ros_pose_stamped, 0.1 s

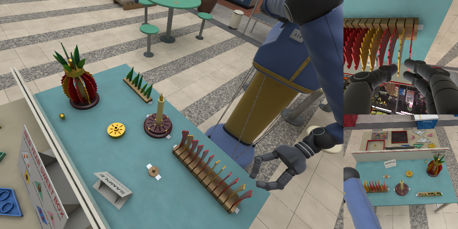R 769 166 211, 70 -27 -66, 25 96 -12, 12, tips 0 -18 176, 15 16 178, -15 16 178. Base. Camera 1217 13 813, -55 -36 -76, -67 74 13
pose: {position: {x: 0.7688, y: 0.1658, z: 0.2107}, orientation: {x: 0.092, y: 0.905, z: -0.109, w: 0.400}}
gripper: {position: 0.0118}
thumb: {thumb_x: 0.0000, thumb_y: -0.0181, thumb_z: 0.1765}
index: {index_x: 0.0152, index_y: 0.0164, index_z: 0.1776}
middle: {middle_x: -0.0152, middle_y: 0.0160, middle_z: 0.1778}
base: {forward: 0.0000, left: 0.0000, turn_left: 0.000}

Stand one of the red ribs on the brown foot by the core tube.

pose: {position: {x: 0.7807, y: 0.1842, z: 0.1877}, orientation: {x: 0.090, y: 0.900, z: -0.114, w: 0.412}}
gripper: {position: 0.0123}
thumb: {thumb_x: 0.0000, thumb_y: -0.0184, thumb_z: 0.1766}
index: {index_x: 0.0152, index_y: 0.0168, index_z: 0.1777}
middle: {middle_x: -0.0152, middle_y: 0.0164, middle_z: 0.1779}
base: {forward: 0.0000, left: -0.0001, turn_left: -0.001}
